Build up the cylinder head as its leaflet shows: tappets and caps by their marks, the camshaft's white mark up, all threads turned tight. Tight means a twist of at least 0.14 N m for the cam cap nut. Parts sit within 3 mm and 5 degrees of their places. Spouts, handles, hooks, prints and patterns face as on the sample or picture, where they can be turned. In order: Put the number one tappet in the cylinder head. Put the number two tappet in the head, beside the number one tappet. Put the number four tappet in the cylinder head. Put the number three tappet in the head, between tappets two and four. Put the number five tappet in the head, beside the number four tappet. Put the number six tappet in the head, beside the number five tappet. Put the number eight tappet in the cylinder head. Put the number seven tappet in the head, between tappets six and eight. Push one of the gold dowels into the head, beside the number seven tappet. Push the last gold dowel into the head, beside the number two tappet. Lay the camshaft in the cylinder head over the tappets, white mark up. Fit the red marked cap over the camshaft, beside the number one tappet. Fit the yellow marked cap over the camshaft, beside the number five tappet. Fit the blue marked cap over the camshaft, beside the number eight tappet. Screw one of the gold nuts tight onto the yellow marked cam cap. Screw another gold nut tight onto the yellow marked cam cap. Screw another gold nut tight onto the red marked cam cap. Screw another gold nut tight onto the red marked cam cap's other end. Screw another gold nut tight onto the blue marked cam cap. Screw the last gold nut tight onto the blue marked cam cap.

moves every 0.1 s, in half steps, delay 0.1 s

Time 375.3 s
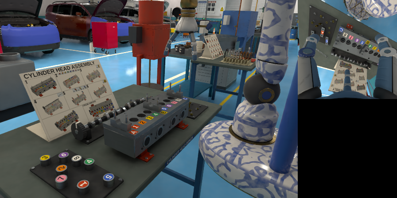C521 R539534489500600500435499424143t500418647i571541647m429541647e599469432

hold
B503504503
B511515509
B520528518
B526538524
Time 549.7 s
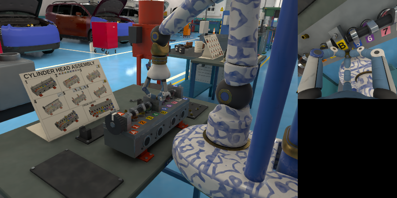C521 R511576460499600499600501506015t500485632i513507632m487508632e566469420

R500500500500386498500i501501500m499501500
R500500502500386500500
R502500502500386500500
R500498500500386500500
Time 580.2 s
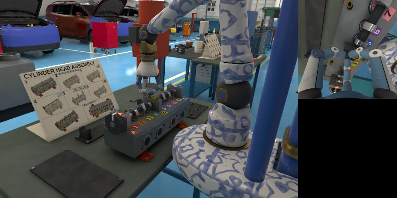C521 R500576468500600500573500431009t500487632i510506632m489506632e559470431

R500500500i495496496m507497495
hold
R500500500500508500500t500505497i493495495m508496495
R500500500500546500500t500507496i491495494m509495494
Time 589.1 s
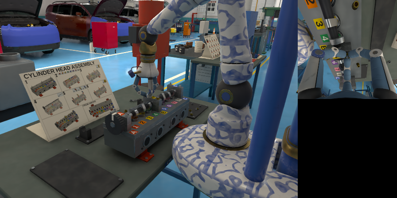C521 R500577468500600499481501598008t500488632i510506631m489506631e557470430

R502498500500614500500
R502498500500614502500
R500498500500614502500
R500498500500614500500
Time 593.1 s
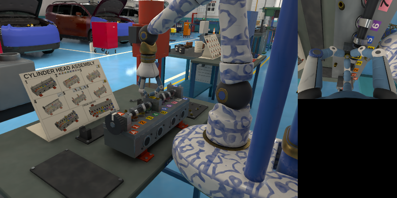C521 R500577468499600500564500423016t500485632i514508633m486508632e559470431

R500500500500484500500t500499500i495498500m504498500
Rt500501499i498499499m502499499
Rt500504497i495497495m506497495
Rt500508496i492495493m509495493
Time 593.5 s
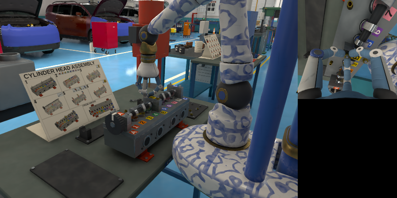C521 R500577468499600500573500431012t500485633i511506633m488507633e559470431

R500500500500508500500t500506497i493497495m507496495
R500498500500546500500i494497496m506496496
R500498500500588500500
R500498500500608500500i494496496
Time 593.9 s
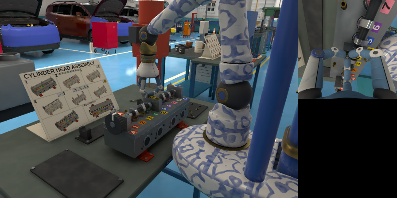C521 R500577468500600500556500417010t500487632i510506632m489506632e559470431

R500498500500614500500t500505496i493495495m508496495
R500498500500614500500t500506496i492495494m509495494
R500498500500614500500m509495493
R500498500500614500500t500506496
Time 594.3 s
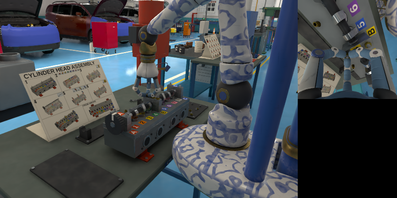C521 R500577468500600500476500403009t500488632i510506632m489506632e558470431

R500498500500612500500
R500498502500614502500
R500498500500614502500
R500498500500614500500
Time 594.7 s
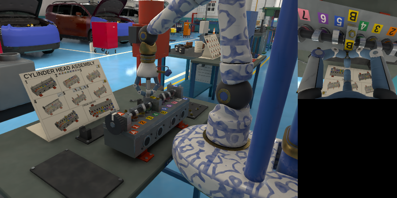C521 R500577468500600499412499453009t500488632i511506632m489506631e558470430

R500498502500612500500
R500496502500614500500
R500496500500614500500
R502498500500614500500
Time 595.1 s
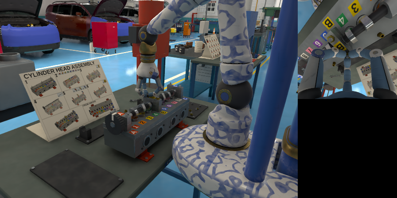C521 R500577468500600499406500533009t500488632i511506632m489506631e557470430

R502498500500614500500
R500498500500612500500
R500498500500612502500i491494493m507494494
R500496500500614502500
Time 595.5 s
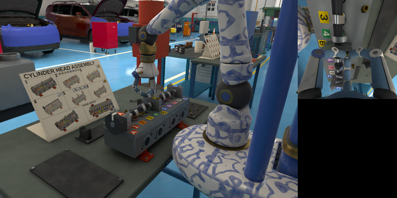C521 R500577468500600499461501592009t500488632i511506632m489506631e557470430

R500496500500614500500
R502498500500614500500
R502498500500614500500
R502496500500614500500
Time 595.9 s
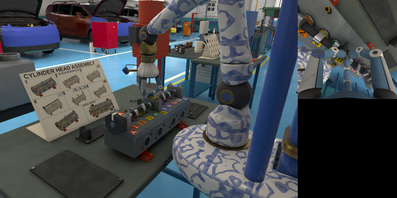C521 R500577468499600499542501591009t500488632i510505632m489505631e557470429

R500496500500614500500
R500498500502614500500
R500498500502612500500
R500496500500614500500
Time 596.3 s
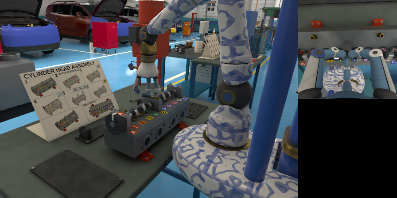C521 R500577468500600499596500529009t500488632i510505631m489505631e557470429

R500496500500608500500t500505497i494496496m507497496
R500498500500576500500t500502499i498499499m502499499
Rt500499500i501500500m499500500
R500498500500470500500t500499500
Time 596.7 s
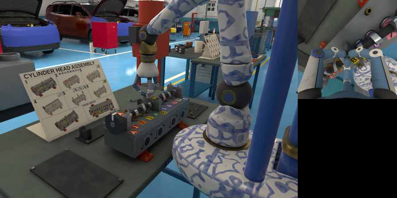C521 R500577468500600499594500466010t500487632i511506632m488506632e557470428

R500498500500416500500t500498499i501501499m499500499
R500498500500390500500t500497499i502501499m498501499
R500500500500386500500
R500500500500386500500t500499500
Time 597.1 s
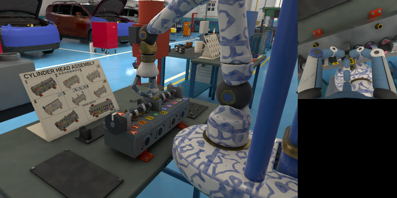C521 R500577468500600499597501525015t500484631i513507631m486506631e557470429

R502500500500388500500i501501501
R502500500500386500500t500500501i501501501m500501501
R500500500500386500500t500499501i501501501
R500500500500386500500m500501501
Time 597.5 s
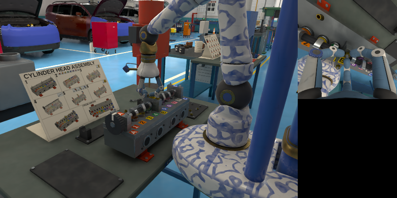C521 R500577468499600499547501588017t500483632i514508632m485507632e557470429

R500500500500388500500
R500498500500388500500m500501500
R500498500500386498500i501501500
R500500502500386498500
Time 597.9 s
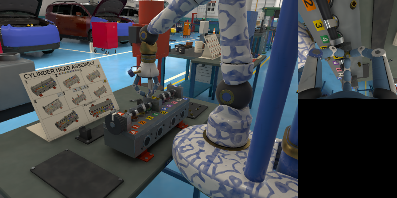C521 R500577468499600499466500594018t500483632i514508632m485508632e557470429

R500500500500386500500
R500500500500386500500
R500500500500386498500
R498500500500388498500e503500510
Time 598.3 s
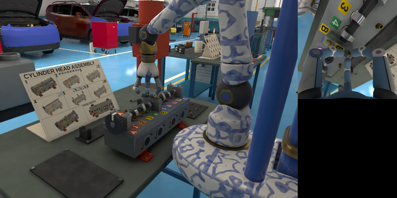C521 R500577468500600500407500538019t500483632i515509632m485509632e558470429

R500500500500388500500
R502500500500386500500
R500500500500386498500
R500500500500386498500
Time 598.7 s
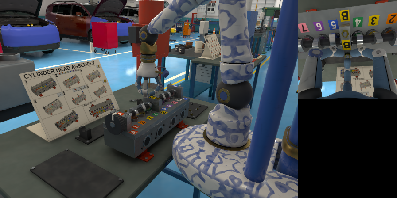C521 R500577468500600500410500457019t500483632i515509632m485509632e558470430

R500500500498386500500
R500498500498388500500
R500498500500388500500
R500500500500386500500
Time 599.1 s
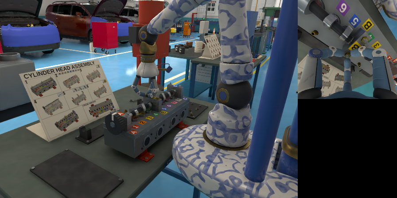C521 R500577468500600499471499404019t500483632i515509632m485509632e558470431

R500500500500386500500
R500500500500386500500
R500500500500394500500t500503500i498499500m502499500
R502500500500426500500t500505500i496498500m504498500
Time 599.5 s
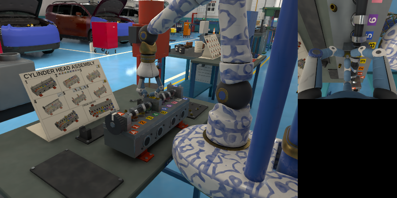C521 R500577468500600499551500414019t500483632i515509632m485509632e559470431

R500500500500460500500t500505500
R500500500502484500500t500504500i496498500m500499500
Rt500499500i498499500m499500500
R502500500500500500500t500502498i496497497m505497497
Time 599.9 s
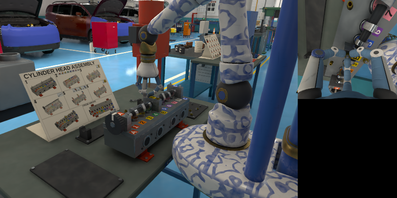C521 R500577468500600500573500431012t500487633i512507633m487507633e559470431

Rt500506496i493495495m510495494
R500500500t500506496i494496495
R500500500500508500500m508496495
R500500500500546500500
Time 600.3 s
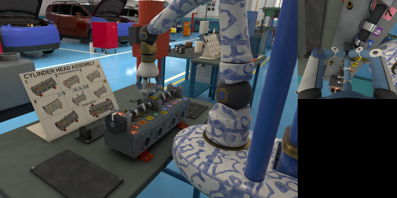C521 R500577468500600500572500431010t500487632i511505632m489507632e559470431

R500500500500588500500i494498496
R500498500500608500500m507495495
R500498500500612500500t500506497i492498496m507494495
R500500500500614502500i491497495m508493494
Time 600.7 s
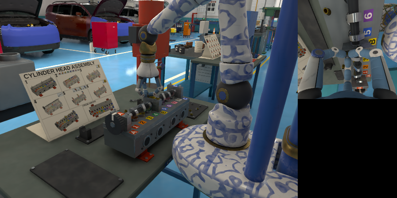C521 R500577468500600499518499402009t500488632i511505631m490507632e558470431

R500500500500614502500t500506496i491497494m508492493
R500500500500614500500
R500500502500614500500
R500500502500614500500
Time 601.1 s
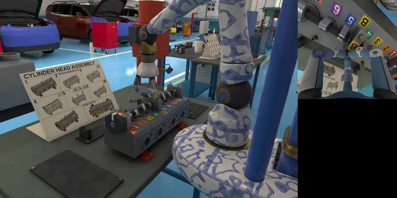C521 R500577468500600499439499421008t500488632i511505631m490507632e558470430

R500500502500612500500
R500500502500612500500
R500500500500614500500
R500500502500614500500
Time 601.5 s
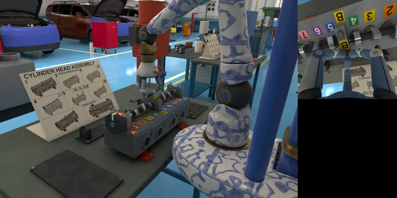C521 R500577468500600499400500492008t500488631i511505631m490507632e558470430

R500500502500614500500
R500500502500614500500
R500500500500614502500
R502500500500614502500
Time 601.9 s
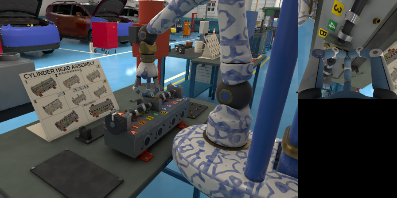C521 R500577468500600499427501569008t500488632i511505631m490507632e557470430

R502500500500614500500i490498493m507492493
R500500500500614500500
R502500500500614500500
R502500500500612500500
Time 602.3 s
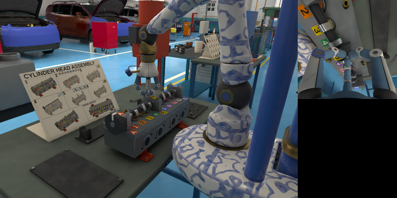C521 R500577468500600499502501600008t500488632i510505631m490506632e557470429

R500500500500614500500
R500500500500614500500
R500500500500614500500
R500500500502612500500
